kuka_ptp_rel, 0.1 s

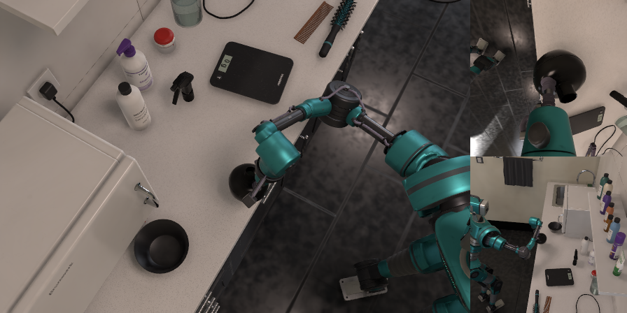R joints 86 65 -38 100 -106 107 -33, 439 -317 129, 25 -3 -97, 81 -53 23, 0. Torso joints 429. Camera 560 48 1220, -8 -38 -92, -97 25 -3

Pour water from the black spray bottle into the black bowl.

PTP_REL {A1 0.73, A2 -2.91, A3 -0.17, A4 -0.48, A5 -1.22, A6 -0.46, A7 4.84}
